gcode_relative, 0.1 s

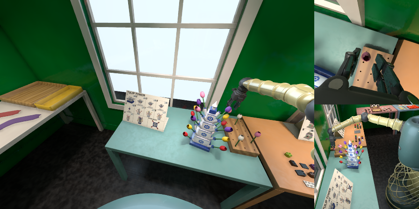R 1019 -397 200, 11 1 -99, 3 -100 -1, 44. Base. Camera 134 23 792, 76 21 -61, 27 -96 0

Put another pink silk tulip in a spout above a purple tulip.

G91 G1 X0.0 Y0.2 Z-10.0
